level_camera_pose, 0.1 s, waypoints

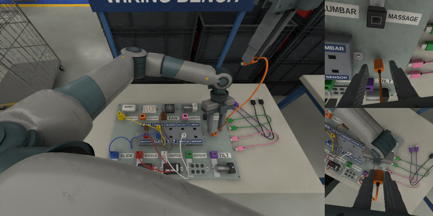R 243 224 311, 0 100 0, 93 0 38, 19. L 252 593 254, 11 89 -43, 96 1 27, 45. Base. Head 19 57. Camera 644, 0 84 54, 100 0 0
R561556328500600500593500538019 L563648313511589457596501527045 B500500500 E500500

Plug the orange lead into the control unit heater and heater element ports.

R561556328500600500592500539000 L563652312512589456596501527045 B499500500 E498500
